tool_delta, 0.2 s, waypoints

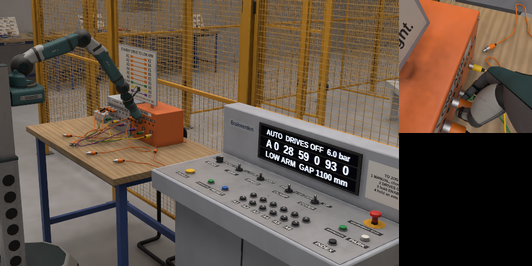R -343 841 3114, 8 70 70, 43 61 -66, 3, tips 12 36 123, 15 63 125, 7 45 63. Base. Camera 1824, 0 28 96, 100 -2 0

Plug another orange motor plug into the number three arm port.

R506497503500501499497t507532484i507464481m500500500 B500500500
